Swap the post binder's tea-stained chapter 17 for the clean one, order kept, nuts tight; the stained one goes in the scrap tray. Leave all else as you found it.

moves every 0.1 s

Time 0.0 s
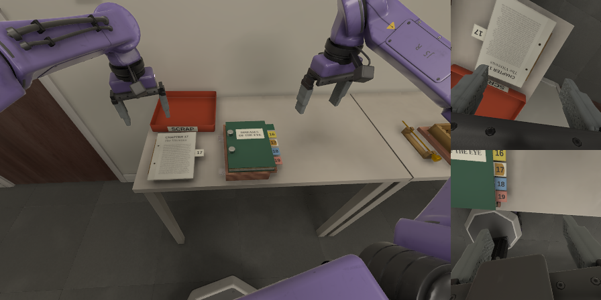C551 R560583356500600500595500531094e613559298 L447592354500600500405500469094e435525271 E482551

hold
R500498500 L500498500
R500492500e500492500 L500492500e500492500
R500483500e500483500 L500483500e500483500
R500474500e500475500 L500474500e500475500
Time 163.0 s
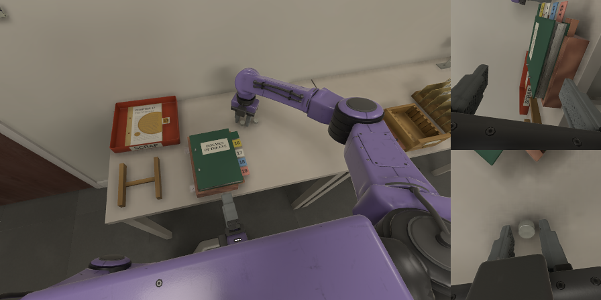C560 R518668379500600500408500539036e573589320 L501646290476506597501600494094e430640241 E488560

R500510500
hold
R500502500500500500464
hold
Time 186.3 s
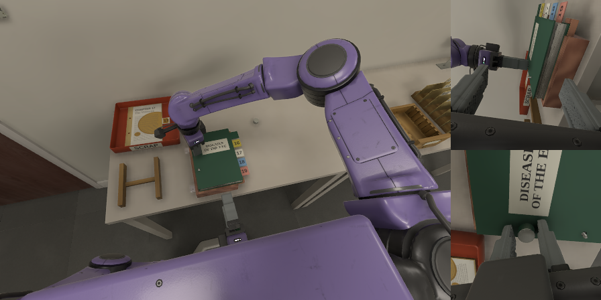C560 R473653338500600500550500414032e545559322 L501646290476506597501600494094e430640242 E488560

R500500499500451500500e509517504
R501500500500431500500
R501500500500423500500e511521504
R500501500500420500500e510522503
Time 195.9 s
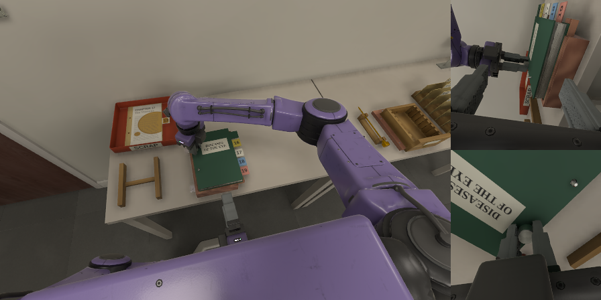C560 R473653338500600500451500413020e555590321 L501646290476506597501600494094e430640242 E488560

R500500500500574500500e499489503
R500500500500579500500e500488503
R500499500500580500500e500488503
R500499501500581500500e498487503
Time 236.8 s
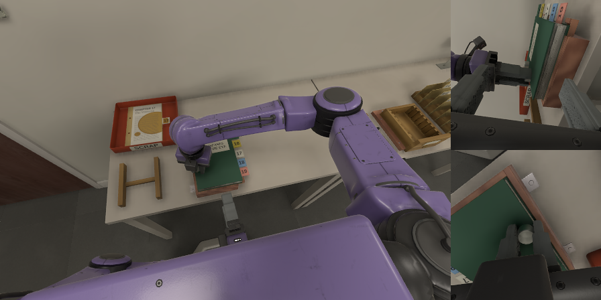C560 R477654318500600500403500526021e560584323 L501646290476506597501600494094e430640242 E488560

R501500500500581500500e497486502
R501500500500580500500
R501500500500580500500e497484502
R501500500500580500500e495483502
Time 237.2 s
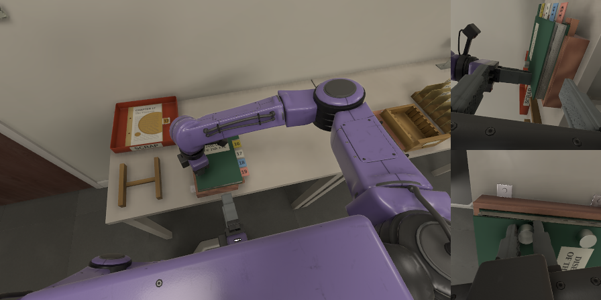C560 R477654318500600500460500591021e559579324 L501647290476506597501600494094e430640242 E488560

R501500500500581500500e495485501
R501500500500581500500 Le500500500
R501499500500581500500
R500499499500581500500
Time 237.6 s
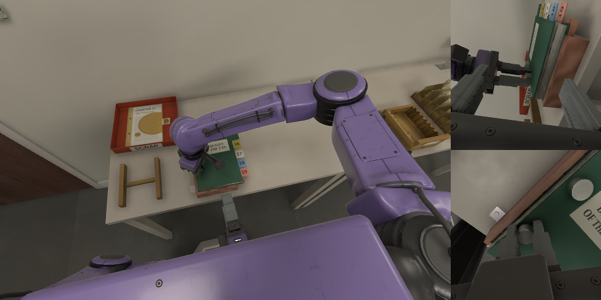C560 R477654319500600500546500589021e557574324 L501647290476506597501600494094e430640242 E488560

R500499499500581500500e492479500
R500499499500581500500
R500499499500580500500e494482499
R500499499500580500500
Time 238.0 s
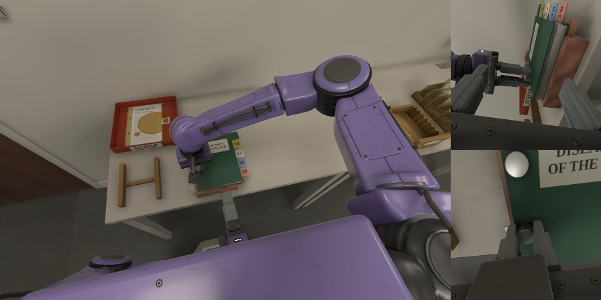C560 R477654318500600500595500530021e554566324 L501646290476506597501600494094e430640242 E488560

R500499499500580500500e493482498
R500499499500577500500
R499499499500556500500
R499499499500532500500
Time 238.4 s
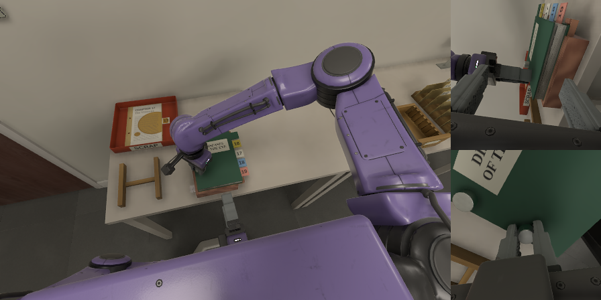C560 R477654318500600500580500440021e551560323 L501646290476506597501600494094e430640242 E488560

hold
hold
hold
hold
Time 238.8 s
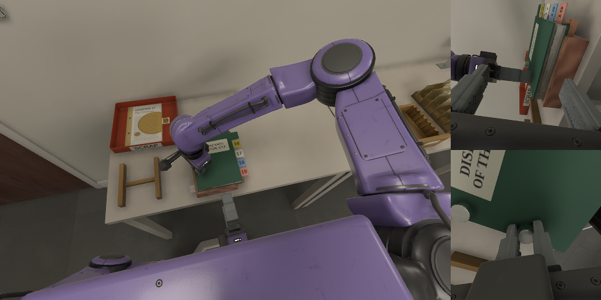C560 R477654318500600500573500432021e551559323 L501646290476506597501600494094e430640242 E488560

R500499499500499501511
hold
hold
hold
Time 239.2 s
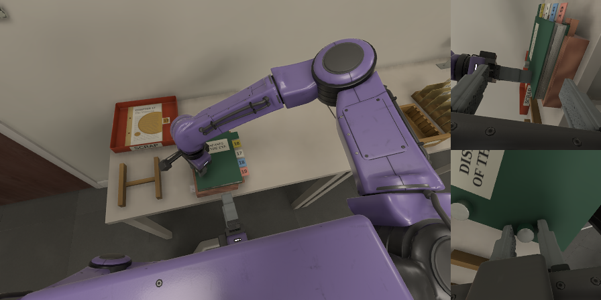C560 R477654318500600500573500432032e551559323 L501646290476506597501600494094e430640242 E488560

R500500501500487500500e502507501
R500500500500463499500e504513502
R500500500500440500500e508520503
R500500500500426500500
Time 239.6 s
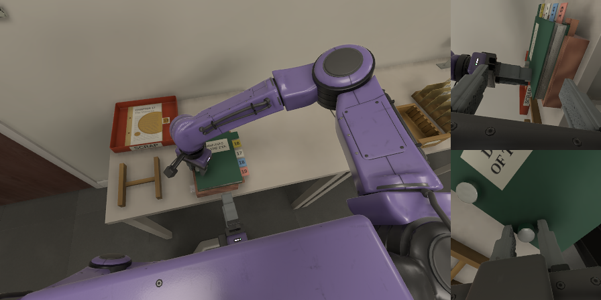C560 R477654318500600500590500457032e553562323 L501646290476506597501600494094e430640242 E488560

R500500500500421500500e508520502
R500500500500420500500e509522502
R500500500500420500500
R500500500500420500500e509519501
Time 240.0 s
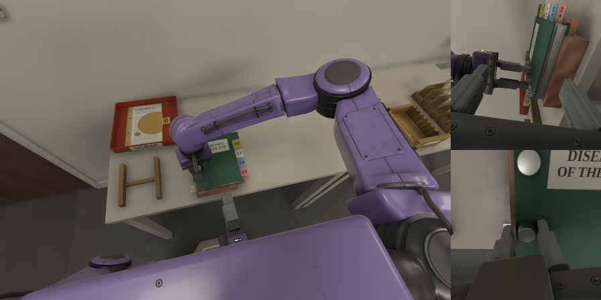C560 R477654318500600500585500552032e556569324 L501646290476506597501600494094e430640242 E488560

R500501500501419500500e506519500 Le500501500
R500501500500419500500
R500500500500419500500e506519499
R500501500500419500500
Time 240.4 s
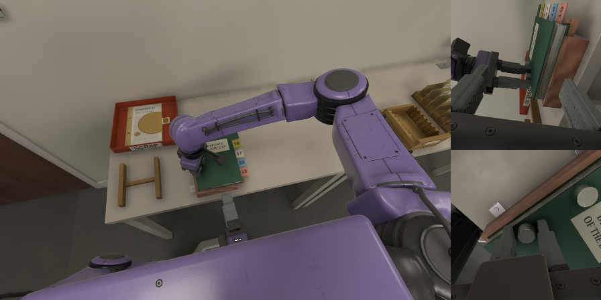C560 R477654318500600500513500599032e557574324 L501646290476506597501600494094e430640242 E488560

R500500500500420500500e505520498
R500500500500420500500
R501500500500420500500e505517498
R500500500500419500500e504515498
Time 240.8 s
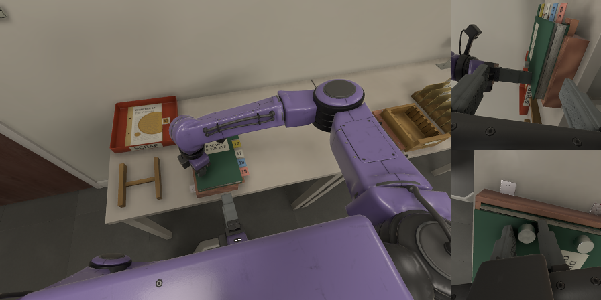C560 R477654318500600500431501572032e559580323 L501646290476506597501600494094e430640242 E488560

R500500500500419501500e505518497
R500500500500419501500
R500500500500420501500e503515497
R500500500501419500500e502514497
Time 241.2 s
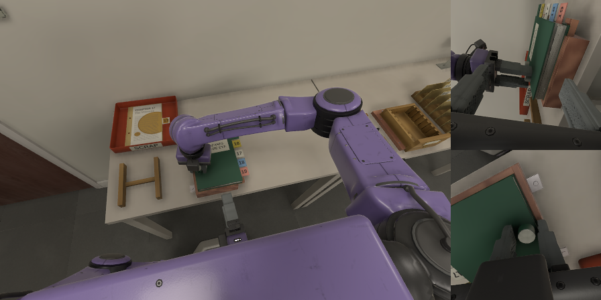C560 R477654318500600499400500491032e560585323 L501646290476506597501600494094e430640242 E488560

R500500500501419500500e502516496
R500500500501419500500
R500500500500420500500e502515496
R500500500500420500500
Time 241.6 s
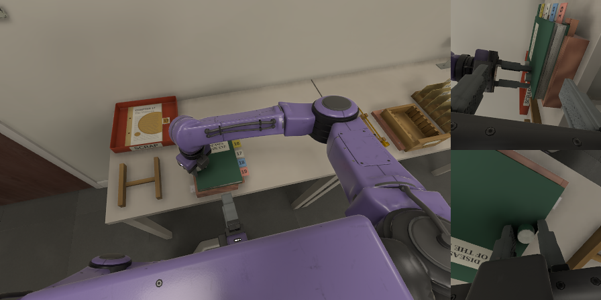C560 R477654318500600500445500417032e561589322 L501646290476506597501600494094e430640242 E488560

R500500500500433500500e502514496
R500500500500456500500
R500500500500479500468
hold
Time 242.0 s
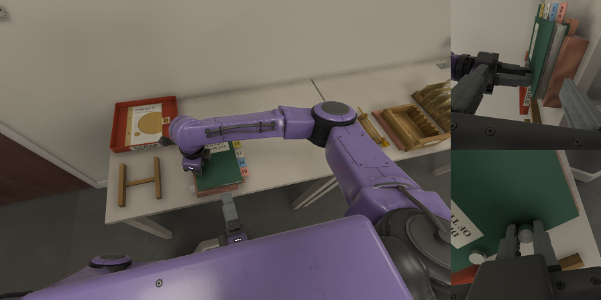C560 R477654318500600500491500400021e561593321 L501646290476506597501600494094e430640242 E488560

hold
hold
R500500500500514500500
R500500500500538500500e500494502
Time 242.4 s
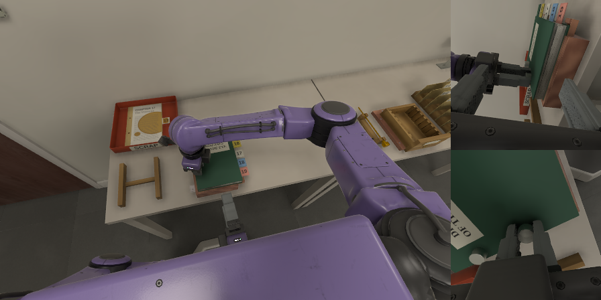C560 R477654318500600500485500401021e561592321 L501646290476506597501600494094e430640242 E488560

R500500500500561500500
R500500500500574500500e499489503
R500500500500579500500
R500500500500580500500e499488503
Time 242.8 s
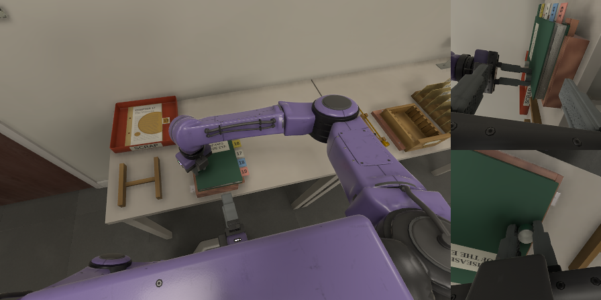C560 R477654318500600500419500441021e560589322 L501646290476506597501600494094e430640242 E488560

R500500500500580500500
R500500500500580500500e499488503
R500500500500581500500
R500500500500581500500e498488502
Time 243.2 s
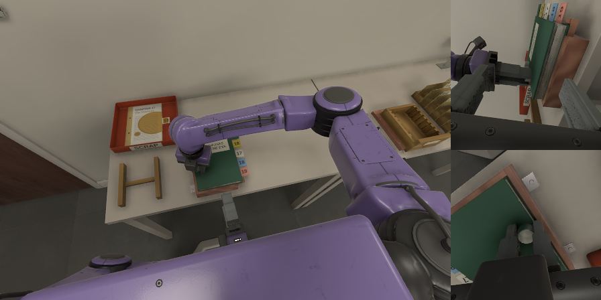C560 R477654318500600500401500515021e560584323 L501646290476506597501600494094e430640242 E488560

R500500500500581500500
R500500500500581500500e496486502
R500500500500581500500e497486502
R500500500500581500500
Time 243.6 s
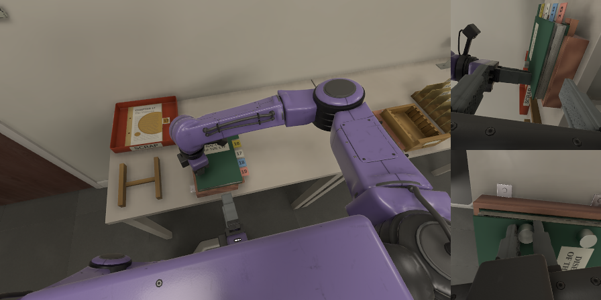C560 R477654318500600500460500592021e559579324 L501646290476506597501600494094e430640242 E488560

R500499500500580500500e496483502
R500499500500580500500e494484501
R500499500500580500500 Le500501499
R500499500500581500500
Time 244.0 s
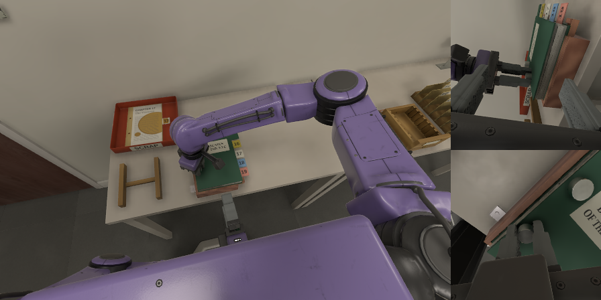C560 R477654318500600500546500589021e557575324 L501647290476506597501600494094e430640242 E488560

R501500500500581500500e493481500
R500499500500581500500
R500499499500581500500e491479499
R500499499500581500500e493481499
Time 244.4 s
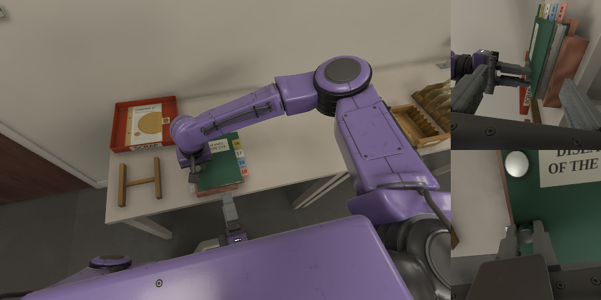C560 R477654318500600500595500530021e555567324 L501646290476506597501600494094e430640242 E488560

R500499499500580500500
R500499499500580500500e492481498
R500499499500567500500
R500499499500544500500
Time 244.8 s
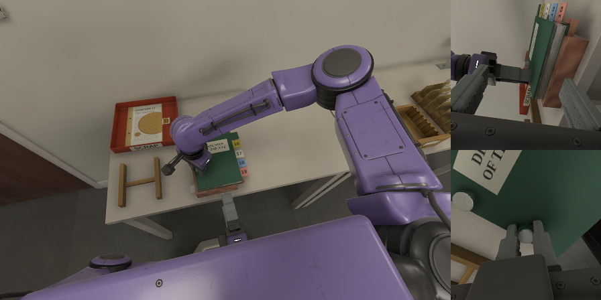C560 R477654318500600500580500440021e552562323 L501647290476506597501600494094e430640242 E488560

hold
hold
hold
hold
R500499500500500500511
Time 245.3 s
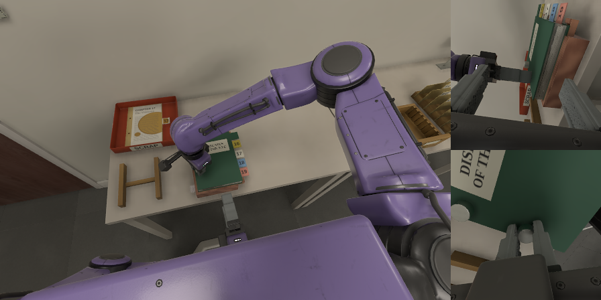C560 R477654318500600500573500432021e552560323 L501647290476506597501600494094e430640242 E488560

hold
hold
hold
R500500500500496500500
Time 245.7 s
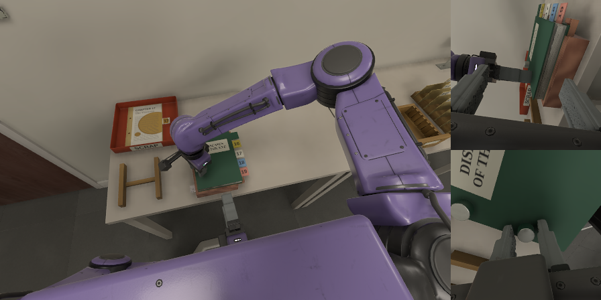C560 R477654318500600500573500432032e552560323 L501647290476506597501600494094e430640242 E488560

R500500500500475500500e504507501
R500500500500451500500e507514502
R500500500500431500500e510521503
R500500500500423500500 Le500500500
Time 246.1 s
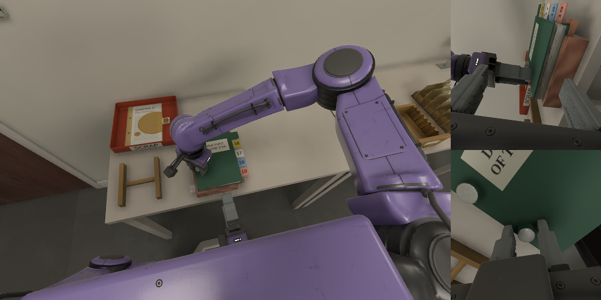C560 R477654318500600500594500466032e553563324 L501646290476506597501600494094e430640242 E488560

R500500500500420500500
R500501500500419500500e507519501
R500500500500419500500e505518500
R500500500500419500500e506519500 Le500500500
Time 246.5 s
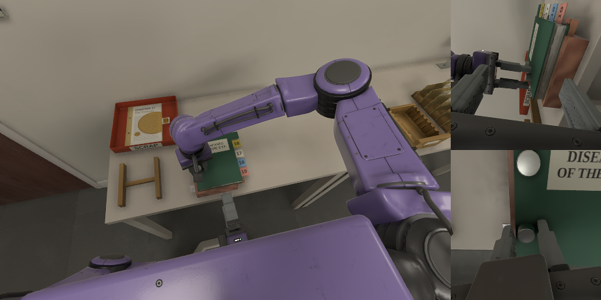C560 R477654318500600500591500542032e556570324 L501646290476506597501600494094e430640242 E488560

R500500500500420500500e507517500
R500500500500420500500e506518499 Le500502500
R500500500500419500500
R500499500500419500500e505518498
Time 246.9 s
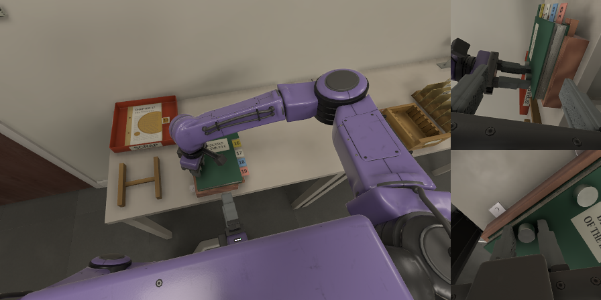C560 R477653318500600500513500599032e558575324 L501646290476506597501600494094e430640242 E488560

R500501500501419500500
R501501500500420500500e505518498
R500500500500420500500e504516498
R500500500500420500500e504519497
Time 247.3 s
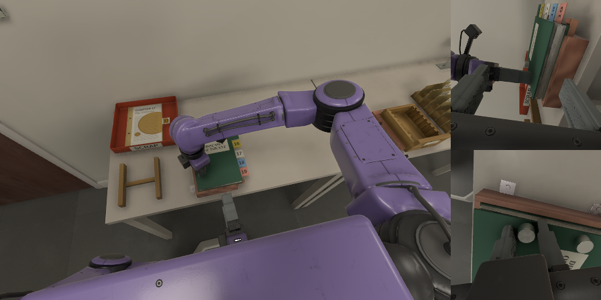C560 R477654318500600500431500572032e559581323 L501646290476506597501600494094e430640242 E488560

R500500500500419500500
R500500500500419501500e503515497
R500500500500419501500e503514497
R500500500500420501500e503517496
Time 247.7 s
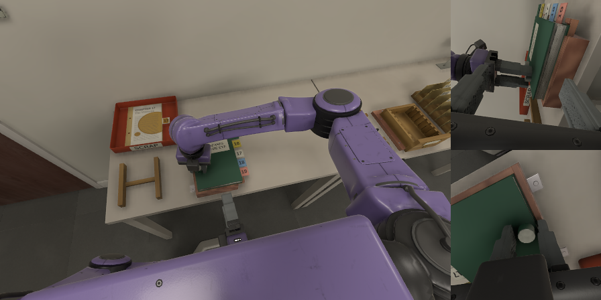C560 R477654318500600499400500491032e560586322 L501646290476506597501600494094e430640242 E488560

R500500500501420500500
R500500500501420500500e502514496
R500500499500419500500e501514496
R500500500500423500500
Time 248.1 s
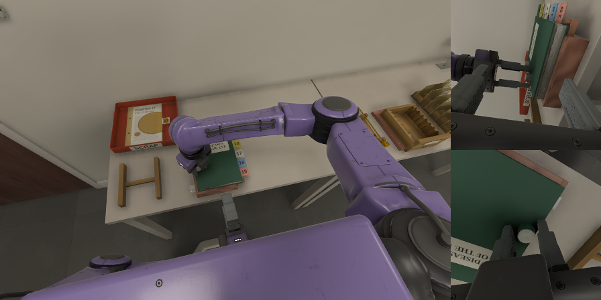C560 R477654318500600500445500417032e561590321 L501646290476506597501600494094e430640242 E488560

R500500500500444500500
R500500500500468500468e501506498
hold
hold
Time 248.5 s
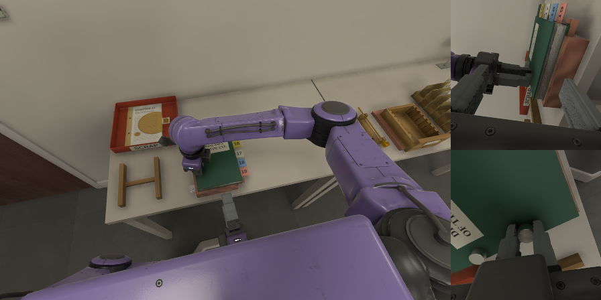C560 R477654318500600500491500400021e561593320 L501646290476506597501600494094e430640242 E488560

hold
R500500500500505500500
R500500500500525500500
R500500500500549500500e500491503
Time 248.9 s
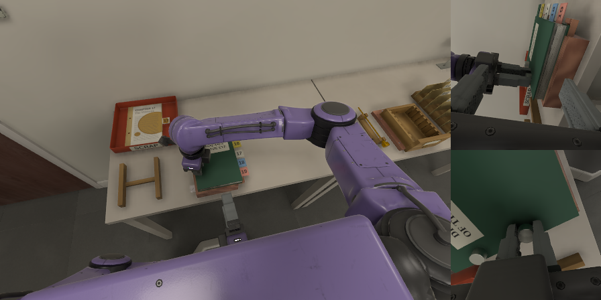C560 R477654318500600500485500401021e561592321 L501646290476506597501600494094e430640242 E488560

R500500500500569500500e499490503
R500500500500578500500
R500500500500580500500e499486504
R500500500500580500500e498486504
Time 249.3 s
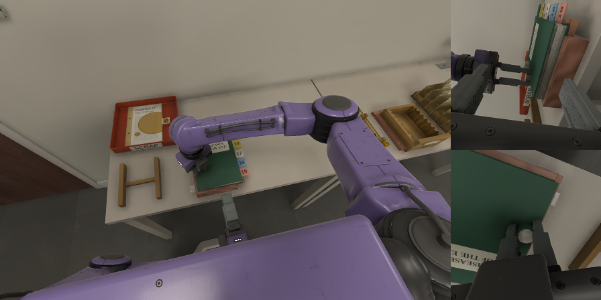C560 R477654318500600500419500441021e560588322 L501646290476506597501600494094e430640242 E488560

R500500500500580500500e498488503
R500500500500581500500
R500500500500581500500e498485503
R500500500500581500500e497485503
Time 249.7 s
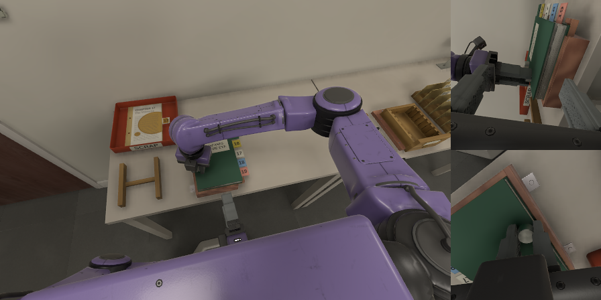C560 R477654318500600500401500515021e560584323 L501646290476506597501600494094e430640242 E488560

R500500500500580500500e498487502
R500500500500580500500
R500500500500581500500e496484502
R501500500500581500500
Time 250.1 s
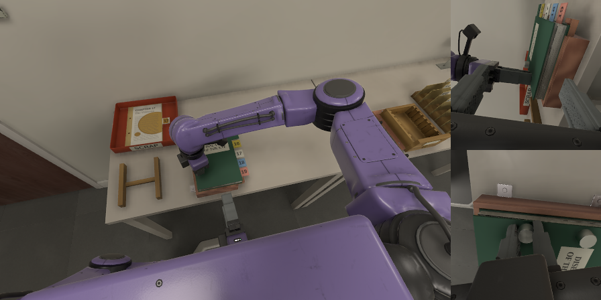C560 R477654318500600500460500591021e558579324 L501646290476506597501600494094e430640242 E488560

R501500500500581500500e495486501
R501500500500581500500 Le500501500
R501499500500581500500
R501499500500581500500e494482501
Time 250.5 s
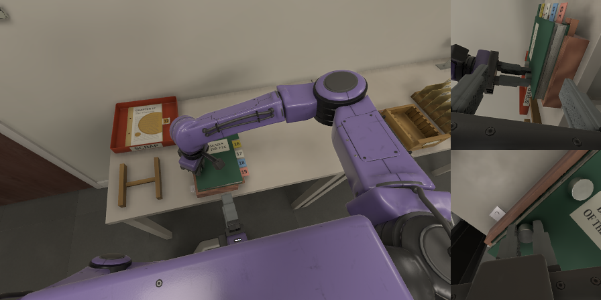C560 R477654318500600500546500589021e557574324 L501647290476506597501600494094e430640242 E488560

R500499499500580500500
R500499500500580500500e494482500
R500499500500581500500 Le500499500
R500499500500581500500
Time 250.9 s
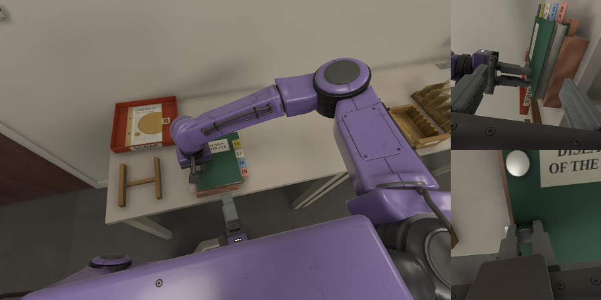C560 R477655318500600500598500520020e555569324 L501647290476506597501600494094e430640242 E488560

R500500499500581500500
R500499499500577500500e490477497
R500499499500557500500
R500499499500533500500
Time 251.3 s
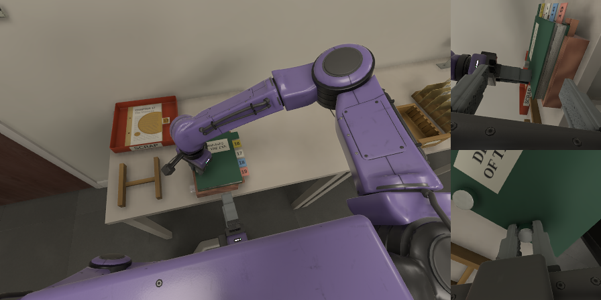C560 R477654318500600500585500447020e552561323 L501646290476506597501600494094e430640242 E488560

hold
hold
hold
hold
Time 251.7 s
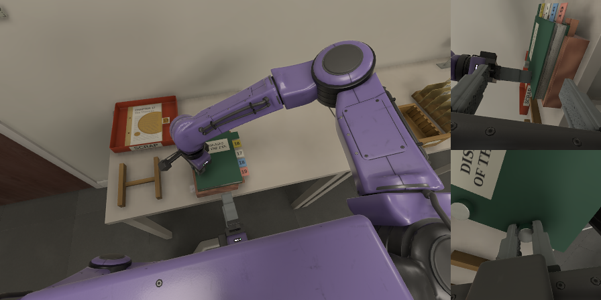C560 R477654318500600500574500432020e552560323 L501646290476506597501600494094e430640242 E488560

R500499499500500500521
hold
hold
hold
R500498501500499500500
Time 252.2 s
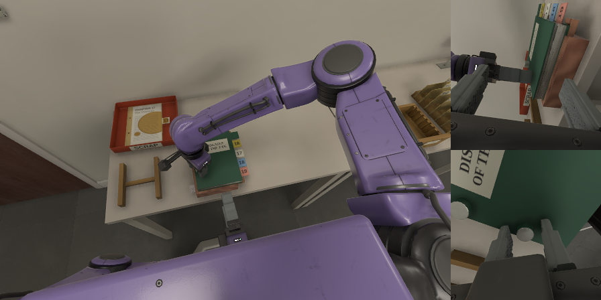C560 R477654318500600500574500432041e552560323 L501646290476506597501600494094e430640242 E488560

R500493501500495500500
R502484501500489500500
R504475501500482500500
R512468504500476500500e523491500
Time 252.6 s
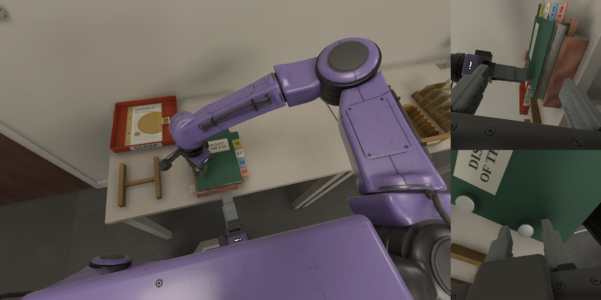C560 R478650319500600500580500439041e553558323 L501646290476506597501600494094e430640242 E488560

R524466509500472500500
R537467515500469500540
R549469520500468500540e556493494
R553471522500469500540e561495490
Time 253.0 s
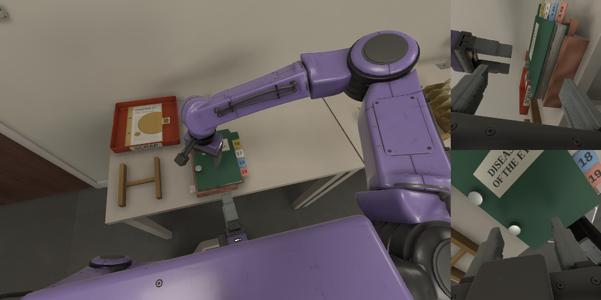C560 R487639322499600501595501468080e566555322 L501646290476506597501600494094e430640242 E488560

R554473522499471499515e560498487
R547477519499475499500e550499486
R537482515500480499500e537500488
R524489509500487499500e523502492
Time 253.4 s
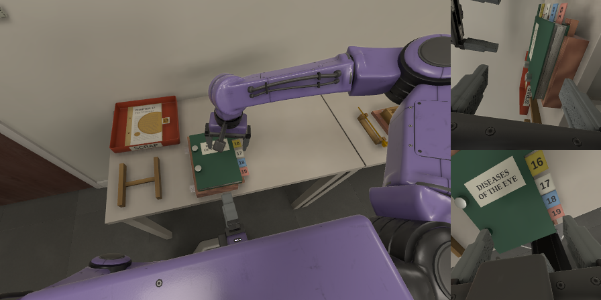C560 R503631329499600500600501497094e583555318 L501646290476506597501600494094e430640242 E488560

R513494505500493499500e511501496
hold
hold
hold
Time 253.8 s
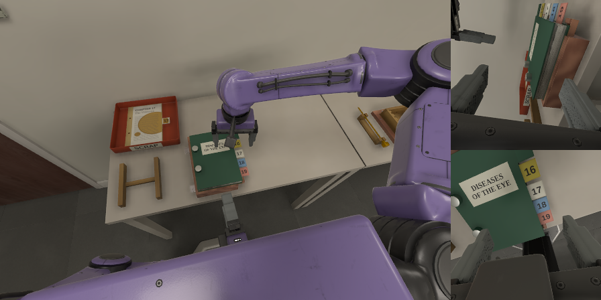C560 R506630330500600500600500504094e587555317 L501646290476506597501600494094e430640242 E488560

hold
hold
hold
hold
